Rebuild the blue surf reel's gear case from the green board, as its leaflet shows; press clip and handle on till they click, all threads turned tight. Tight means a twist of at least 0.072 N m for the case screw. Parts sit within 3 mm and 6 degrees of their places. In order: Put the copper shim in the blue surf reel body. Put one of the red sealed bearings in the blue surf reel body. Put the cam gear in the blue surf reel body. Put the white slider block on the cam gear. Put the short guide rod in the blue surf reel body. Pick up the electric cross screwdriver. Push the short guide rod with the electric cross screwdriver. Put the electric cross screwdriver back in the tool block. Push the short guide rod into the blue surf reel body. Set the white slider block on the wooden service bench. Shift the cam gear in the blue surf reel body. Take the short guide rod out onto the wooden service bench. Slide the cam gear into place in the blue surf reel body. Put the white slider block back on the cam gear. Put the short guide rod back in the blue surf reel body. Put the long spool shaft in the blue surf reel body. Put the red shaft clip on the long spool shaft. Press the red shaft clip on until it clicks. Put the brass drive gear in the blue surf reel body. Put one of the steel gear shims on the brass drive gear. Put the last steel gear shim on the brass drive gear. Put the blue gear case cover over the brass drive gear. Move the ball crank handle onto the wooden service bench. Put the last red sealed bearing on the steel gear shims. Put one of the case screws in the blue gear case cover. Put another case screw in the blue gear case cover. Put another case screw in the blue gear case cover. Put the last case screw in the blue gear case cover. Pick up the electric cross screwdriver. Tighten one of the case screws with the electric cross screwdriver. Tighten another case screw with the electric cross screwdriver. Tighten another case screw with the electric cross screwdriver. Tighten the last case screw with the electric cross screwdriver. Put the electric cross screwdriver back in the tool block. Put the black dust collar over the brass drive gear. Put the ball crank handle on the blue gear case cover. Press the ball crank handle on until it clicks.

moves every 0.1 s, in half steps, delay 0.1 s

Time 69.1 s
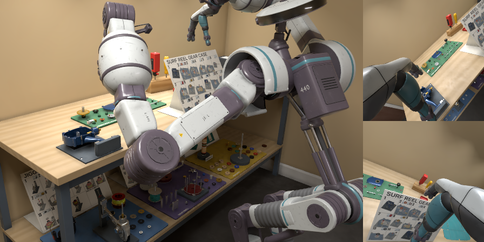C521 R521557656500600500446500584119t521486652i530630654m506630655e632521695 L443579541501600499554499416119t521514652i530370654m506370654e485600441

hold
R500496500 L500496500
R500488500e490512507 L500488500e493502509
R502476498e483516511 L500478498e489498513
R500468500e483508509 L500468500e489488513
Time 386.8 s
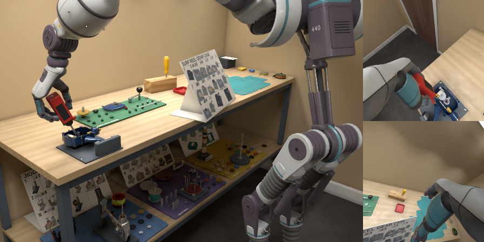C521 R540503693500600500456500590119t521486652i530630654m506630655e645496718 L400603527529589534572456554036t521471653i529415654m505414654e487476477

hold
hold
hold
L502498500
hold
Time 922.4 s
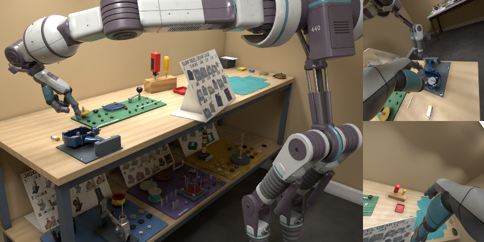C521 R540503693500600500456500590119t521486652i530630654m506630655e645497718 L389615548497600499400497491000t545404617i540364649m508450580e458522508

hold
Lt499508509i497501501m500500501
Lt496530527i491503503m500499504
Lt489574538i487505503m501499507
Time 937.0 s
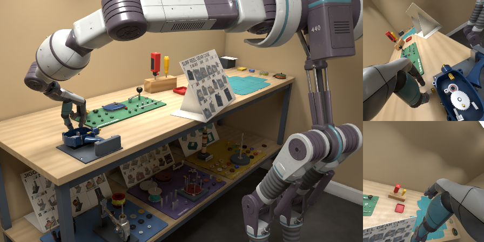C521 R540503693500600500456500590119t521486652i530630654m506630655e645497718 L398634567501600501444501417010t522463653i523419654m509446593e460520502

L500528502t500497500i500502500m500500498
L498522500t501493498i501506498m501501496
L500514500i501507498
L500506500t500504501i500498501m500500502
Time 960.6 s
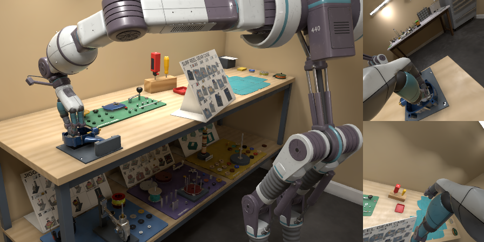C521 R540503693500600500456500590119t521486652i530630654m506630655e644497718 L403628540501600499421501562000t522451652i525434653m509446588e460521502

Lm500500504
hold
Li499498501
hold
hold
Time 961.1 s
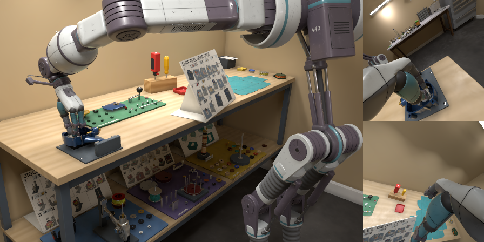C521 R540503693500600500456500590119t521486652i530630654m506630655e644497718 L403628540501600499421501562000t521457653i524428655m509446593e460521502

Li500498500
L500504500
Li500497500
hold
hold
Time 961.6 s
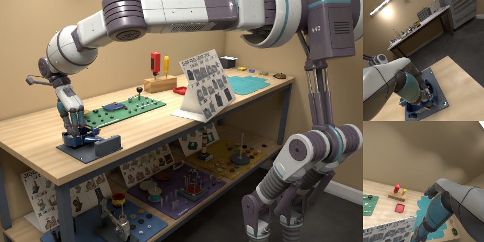C521 R540503693500600500456500590119t521486652i530630654m506630655e644497718 L403628540501600499421501562000t521457653i524427655m509446593e460521502

hold
Lt501500500i499498501
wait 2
L498504500500502500500i499497501
hold
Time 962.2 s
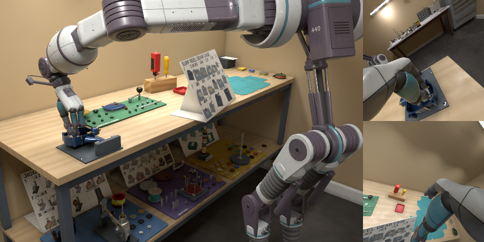C521 R540503693500600500456500590119t521486652i530630654m506630655e644497718 L403628540501600499421501562000t522457653i524427655m509446593e460521502

L498504500500504500500
L498504500t499501500
L498504502
L498504502502502500500
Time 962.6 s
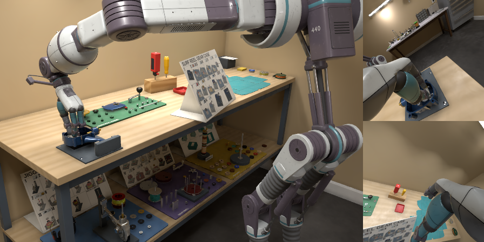C521 R540503693500600500456500590119t521486652i530630654m506630655e644497718 L403628540501600498423502564000t522456653i524427655m509446593e460521502

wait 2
L500504500i500499500
L500502500
L500500500
L500496500
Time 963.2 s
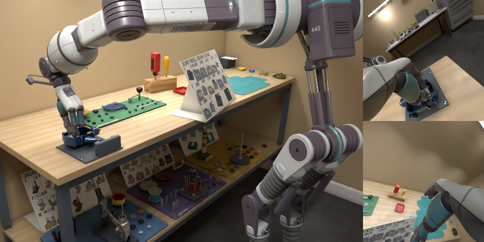C521 R540503693500600500456500590119t521486652i530630654m506630655e644497718 L403628541501600499423501564001t521457653i524426655m509446593e460521502

L500488500i500500499
L500478500i500501500
L500470500
L500466500i500501500
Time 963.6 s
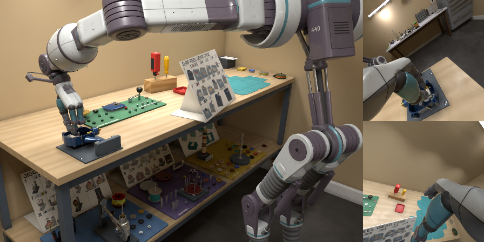C521 R540503693500600500456500590119t521486652i530630654m506630655e644497718 L403625541501600499423501564001t521457653i524426655m509446593e461521501

L500470500
L500478500
L500488500
hold
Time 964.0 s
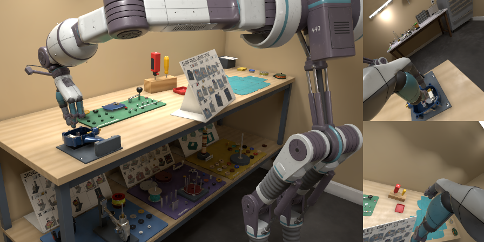C521 R540503693500600500456500590119t521486652i530630654m506630655e644497718 L403619541501600499423501564001t521457653i524427655m509446593e462520499

hold
hold
L502492502500490500500t500501500i500499500
L507486503500480500500
L507482503500476500500
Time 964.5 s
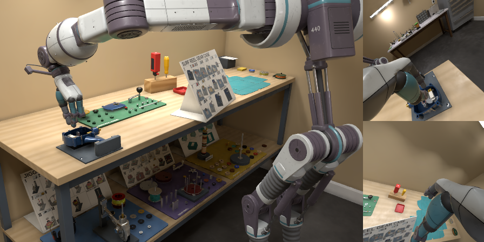C521 R540503693500600500456500590119t521486652i530630654m506630655e644497718 L403617541501600499420501560001t521458653i524426655m509446593e462519498

L507482503500472500500i500499500
L507484503500468500500
L507486503500466500500
L507486503500468498500e504504489
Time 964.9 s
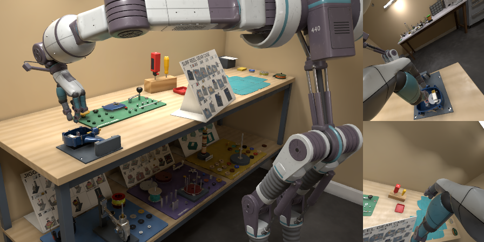C521 R540503693500600500456500590119t521486652i530630654m506630655e644497718 L405614542501600499410501544002t521458653i524426655m509446593e463519497

L505488503502468498500
L503490504502466500500
L504492501500466500500
L504492501500466500500
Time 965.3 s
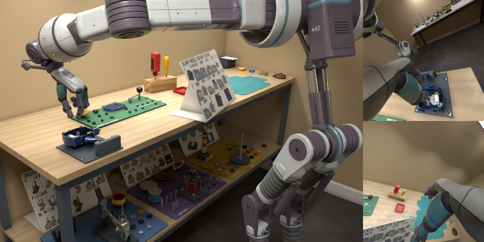C521 R540503693500600500456500590119t521486652i530630654m506630655e644497718 L406612542501600499402501521002t521458653i524425655m509446593e464519495

L504492501502466500500
L504492501502466500500
L502494502500466500500
L502496500500466500500e512506479
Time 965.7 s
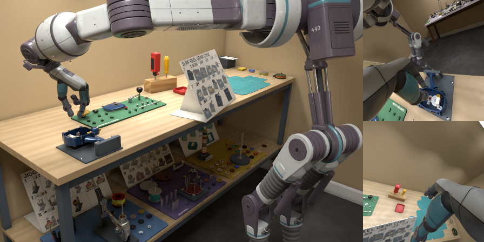C521 R540503693500600500456500590119t521486652i530630654m506630655e644497718 L407610543501600499400501495002t521458653i524425655m509446593e466518492

L502496500502468502500
L502496500502466502500
L502498500500464500500
L502496500500464500500
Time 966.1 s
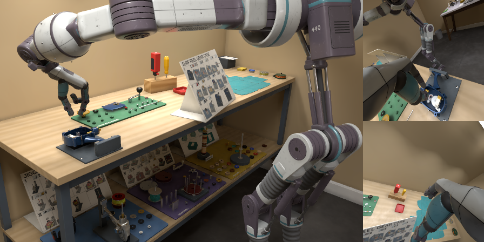C521 R540503693500600500456500590119t521486652i530630654m506630655e645497718 L407609543501600499405500470002t521458653i524425655m509446593e469519487

L502496502502466500500
L502498500502466502500
L500498498502466502500
L500498500502466500500
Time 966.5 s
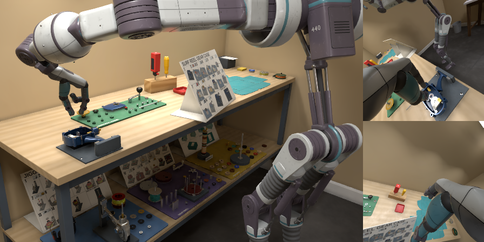C521 R540503693500600500456500590119t521486652i530630654m506630655e645497718 L408608543501600499416500446002t521458653i524425655m509446593e473518482

L502500500500466500500e525504471
L502502500500466502500
L500500498502466502500
L500500498502466502500
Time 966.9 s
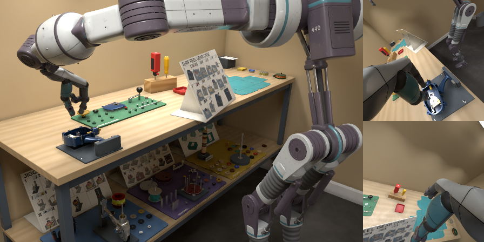C521 R540503693500600500456500590119t521486652i530630654m506630655e644497718 L408608543501600499433500426002t521458653i524425655m509446593e477518476

L500502498500466500500
L500500500500480500500
L500500500
hold
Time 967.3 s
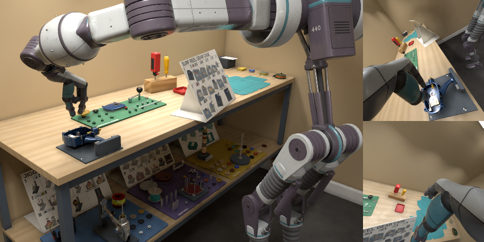C521 R540503693500600500456500590119t521486652i530630654m506630655e644497718 L408608543501600499450500413002t521458653i524425655m509446593e481516472

L500500500502500500500
hold
hold
L500502500500486502500
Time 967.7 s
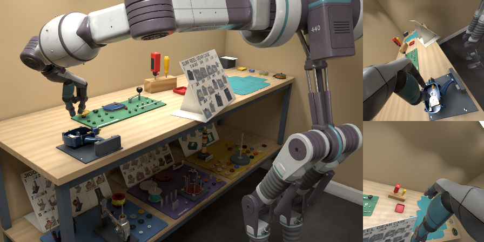C521 R540503693500600500456500590119t521486652i530630654m506630655e644497718 L408608543501600500451501413002t521458653i524425655m509446593e482516472

L500504500500470502500
L500502498500464500500e526498475
L500502498500466500500
L500504498500466500500
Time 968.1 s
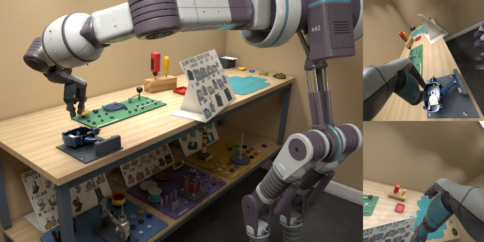C521 R540503693500600500456500590119t521486652i530630654m506630655e644497718 L407609543500600500467500406002t521458653i524425655m509446593e485516468

L500504498500466502500
L500506498500464502500e526492477
L500506498500464502500
L498506498502466502500
